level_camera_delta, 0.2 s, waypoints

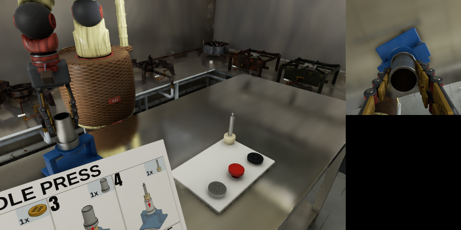R -325 341 579, 0 100 0, -89 0 -45, 49. Base. Camera 518, 0 48 88, 100 1 0

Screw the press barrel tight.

R501500501500502500515 B500500500
